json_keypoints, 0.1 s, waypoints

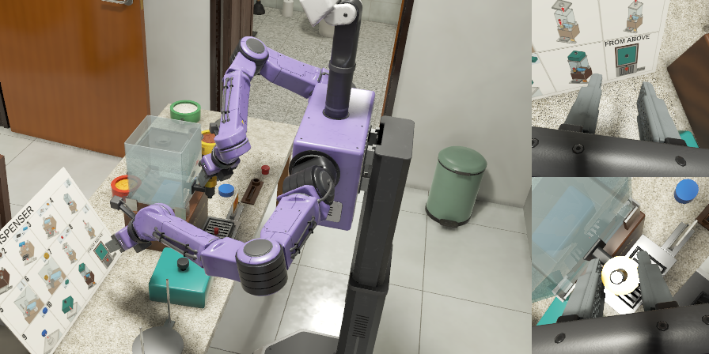R 369 65 223, 41 -36 -84, -66 -75 0, 37. L 531 315 157, 64 -30 -71, -42 -91 0, 40. Base. Camera -57 1389 1206, 16 -80 -57, -97 -23 5
{"right": {"points": [320.0, 108.2, 323.8, 387.6, 86.7, 222.9, 349.9, 43.9, 222.9]}, "left": {"points": [454.6, 351.4, 241.8, 518.8, 288.0, 157.1, 544.1, 342.3, 156.9]}, "base": [0.0, 0.0, 0.000]}

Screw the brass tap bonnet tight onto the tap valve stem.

{"right": {"points": [341.4, 124.5, 323.3, 393.5, 76.7, 222.7, 345.0, 53.9, 222.6]}, "left": {"points": [454.0, 350.4, 241.3, 518.8, 287.3, 156.9, 543.7, 341.8, 156.5]}}
